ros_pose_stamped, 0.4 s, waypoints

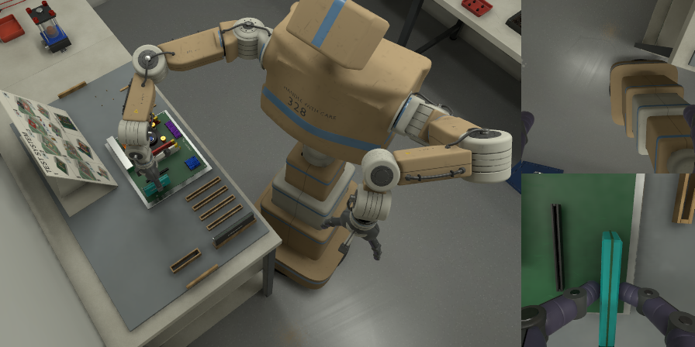R 440 -398 81, 2 2 -100, 34 94 3, 12, tips 0 -14 145, 0 14 146. L 369 255 360, 0 0 -100, 0 -100 0, 126, tips 0 75 146, 0 -74 147. Base. Camera 786 264 1388, -39 -26 -88, -55 84 0
right_pose: {position: {x: 0.4403, y: -0.3977, z: 0.0805}, orientation: {x: 0.170, y: 0.985, z: 0.013, w: 0.006}}
right_gripper: {position: 0.0115}
right_thumb: {thumb_x: 0.0000, thumb_y: -0.0139, thumb_z: 0.1453}
right_index: {index_x: 0.0000, index_y: 0.0142, index_z: 0.1461}
left_pose: {position: {x: 0.3694, y: 0.2547, z: 0.3602}, orientation: {x: -1.000, y: 0.001, z: 0.001, w: 0.001}}
left_gripper: {position: 0.1261}
left_thumb: {thumb_x: 0.0000, thumb_y: 0.0746, thumb_z: 0.1460}
left_index: {index_x: 0.0000, index_y: -0.0740, index_z: 0.1466}
base: {forward: 0.0000, left: 0.0000, turn_left: 0.000}

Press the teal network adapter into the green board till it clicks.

right_pose: {position: {x: 0.4402, y: -0.3975, z: 0.0826}, orientation: {x: 0.170, y: 0.985, z: 0.013, w: 0.006}}
right_gripper: {position: 0.0198}
right_thumb: {thumb_x: 0.0000, thumb_y: -0.0190, thumb_z: 0.1460}
right_index: {index_x: 0.0000, index_y: 0.0183, index_z: 0.1469}
left_pose: {position: {x: 0.3695, y: 0.2548, z: 0.3600}, orientation: {x: -1.000, y: 0.001, z: 0.001, w: 0.000}}
base: {forward: -0.0001, left: -0.0001, turn_left: -0.001}
